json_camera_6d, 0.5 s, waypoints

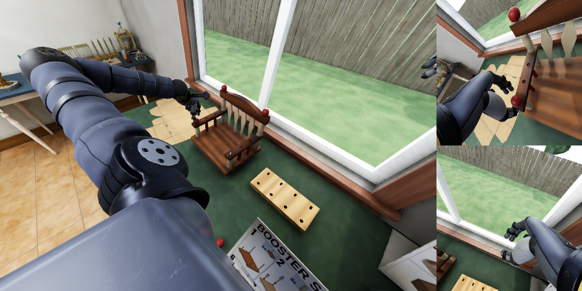R 446 -160 307, -24 37 90, 75 -52 41, 26, tips 15 26 124, 24 67 125, 6 67 125, -10 40 66, -21 39 60. L -117 -152 763, 1 67 74, -15 74 -66, 37, tips 15 -20 125, 24 -72 125, 7 -73 125, -10 -40 66, -21 -39 59. Base. Head 55 49. Camera 676, 0 -66 -75
{"right": {"position": [0.446, -0.160, 0.307], "rotation": [-0.621, -0.768, 0.155, 0.747, -0.520, 0.413], "gripper": 0.026, "thumb": [0.015, 0.026, 0.124], "index": [0.024, 0.067, 0.125], "middle": [0.006, 0.067, 0.125], "ring": [-0.010, 0.040, 0.066], "little": [-0.021, 0.039, 0.060]}, "left": {"position": [-0.117, -0.152, 0.763], "rotation": [0.989, 0.105, -0.108, -0.150, 0.736, -0.660], "gripper": 0.037, "thumb": [0.015, -0.020, 0.125], "index": [0.024, -0.072, 0.125], "middle": [0.007, -0.073, 0.125], "ring": [-0.010, -0.040, 0.066], "little": [-0.021, -0.039, 0.059]}, "base": [0.000, 0.000, 0.000], "head": [0.959, 0.850]}

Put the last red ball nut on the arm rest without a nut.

{"right": {"position": [0.446, -0.159, 0.306], "rotation": [-0.621, -0.768, 0.155, 0.747, -0.521, 0.413], "gripper": 0.026, "thumb": [0.015, 0.025, 0.124], "index": [0.024, 0.067, 0.125], "middle": [0.006, 0.068, 0.125], "ring": [-0.010, 0.040, 0.066], "little": [-0.021, 0.039, 0.060]}, "left": {"position": [-0.117, -0.173, 0.738], "rotation": [0.989, 0.105, -0.108, -0.150, 0.736, -0.660], "gripper": 0.037, "thumb": [0.016, -0.021, 0.125], "index": [0.024, -0.072, 0.125], "middle": [0.007, -0.073, 0.125], "ring": [-0.010, -0.040, 0.066], "little": [-0.021, -0.039, 0.060]}, "base": [0.000, 0.000, -0.001], "head": [0.957, 0.850]}
